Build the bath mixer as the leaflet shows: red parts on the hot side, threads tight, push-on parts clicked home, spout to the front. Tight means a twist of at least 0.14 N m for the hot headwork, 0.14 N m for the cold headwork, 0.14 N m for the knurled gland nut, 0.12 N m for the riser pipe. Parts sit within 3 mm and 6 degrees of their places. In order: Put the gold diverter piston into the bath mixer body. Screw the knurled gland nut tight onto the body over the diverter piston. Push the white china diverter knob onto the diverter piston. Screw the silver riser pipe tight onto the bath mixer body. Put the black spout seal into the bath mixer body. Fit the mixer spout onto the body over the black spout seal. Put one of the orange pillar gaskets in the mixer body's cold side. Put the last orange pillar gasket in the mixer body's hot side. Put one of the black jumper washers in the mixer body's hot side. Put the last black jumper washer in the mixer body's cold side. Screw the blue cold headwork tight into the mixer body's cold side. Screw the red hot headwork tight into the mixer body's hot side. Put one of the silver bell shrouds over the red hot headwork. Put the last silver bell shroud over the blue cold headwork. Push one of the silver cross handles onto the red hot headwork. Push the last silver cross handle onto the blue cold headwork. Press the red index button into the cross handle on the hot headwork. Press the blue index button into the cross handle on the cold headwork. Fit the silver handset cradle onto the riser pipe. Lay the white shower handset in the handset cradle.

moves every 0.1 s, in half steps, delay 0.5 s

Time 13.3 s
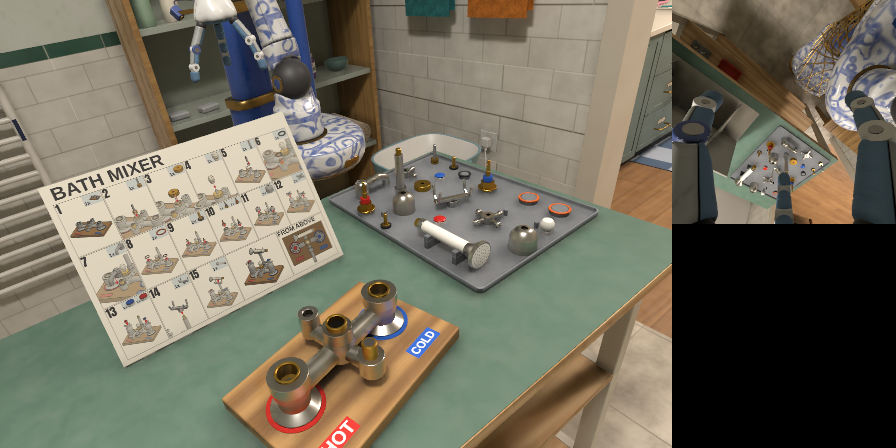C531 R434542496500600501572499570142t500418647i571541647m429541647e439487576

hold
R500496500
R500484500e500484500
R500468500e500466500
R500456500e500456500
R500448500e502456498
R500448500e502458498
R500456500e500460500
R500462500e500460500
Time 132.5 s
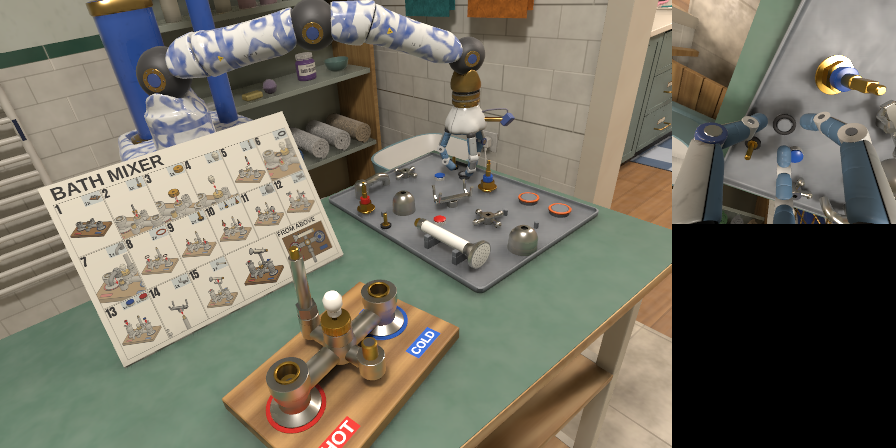C531 R561616486500600500417499444043t500470647i525515646m475515647e485528484

Rt500506500i496498500m504497500
hold
Rt500505500i496498500m504497500
Rt500501500i499499500m502499500
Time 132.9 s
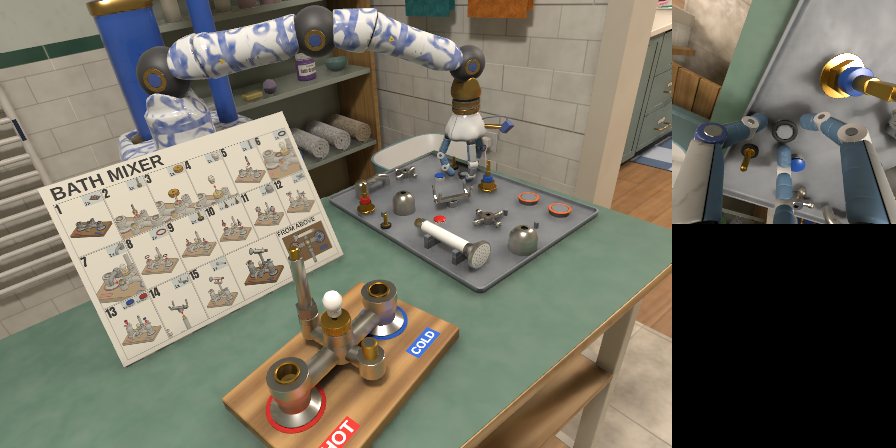C531 R561619487499600499417499444043t500470647i525515646m475515647e485530484

Rt500502499i499499499m502499499
Rt500501500i499499500m502499500
hold
Rt500501500m501500500
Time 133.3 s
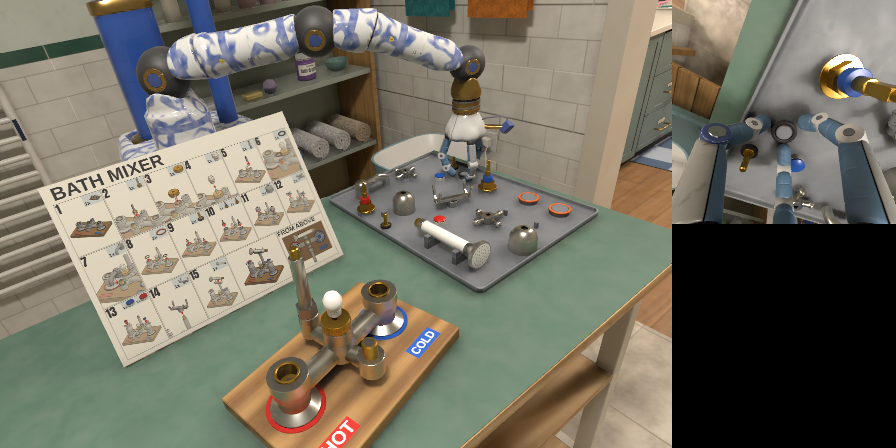C531 R561619486499600499417499444036t500475647i523513647m478513647e485530484

Ri499499500
R500496500t500502499m501500499
R500486500
R500476500t500501500
R500472500i498499499m501499500
R500474500
R498486500
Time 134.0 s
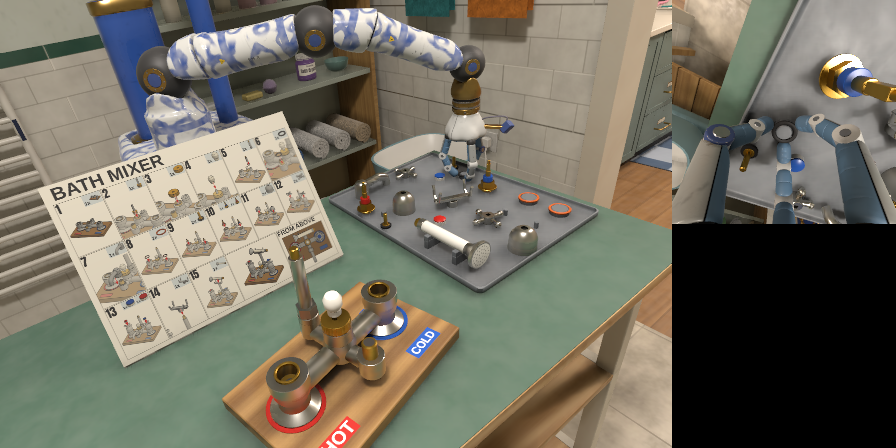C531 R561619486499600499417499444030t500478647i521512647m480511647e485530484

Ri499500500
hold
hold
R495476487500498500500
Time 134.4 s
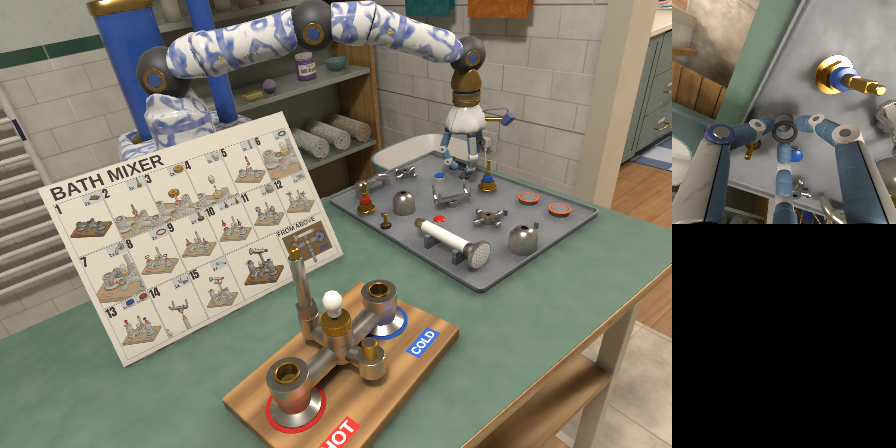C531 R561614486499600499417499444029t500478647i520512646m481511646e484527484

R488454470500496500500e488454472
R472450443500494498500
R460460416498492498500
R453466402498490500500
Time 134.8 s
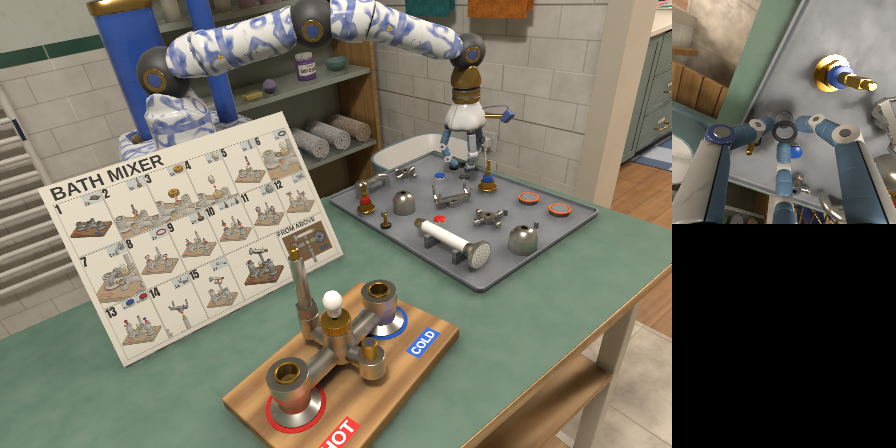C531 R561613486499600499417499444029t500478647i520512646m481511646e484526484

R453474400498490500500m501500500
R452478398498490498500
R452478398496488499500
R452478398496488501500
